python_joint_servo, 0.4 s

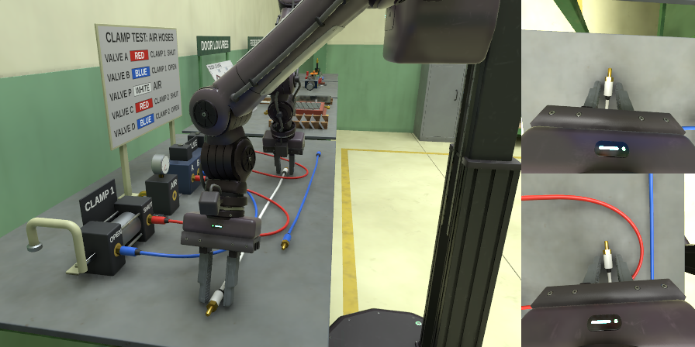R joints 85 1 -131 88 -69 -4 91, 379 -95 16, -1 -34 -94, -100 4 0, 28. L joints 76 69 -117 86 -55 -22 15, 401 520 15, 2 34 -94, 100 -5 0, 28. Torso joints 811. Base. Camera 241 1004 382, 18 -93 -32, -98 -19 0
right.servo_j([1.479, 0.016, -2.282, 1.538, -1.208, -0.071, 1.597])
right.gripper.move(0.028)
left.servo_j([1.324, 1.203, -2.036, 1.493, -0.957, -0.382, 0.269])
left.gripper.move(0.028)
torso.move(0.811)
base.move(0.000, 0.000, 0.000)

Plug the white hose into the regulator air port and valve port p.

right.servo_j([1.478, 0.014, -2.281, 1.535, -1.208, -0.070, 1.596])
right.gripper.move(0.000)
left.servo_j([1.323, 1.203, -2.036, 1.493, -0.957, -0.381, 0.269])
left.gripper.move(0.000)
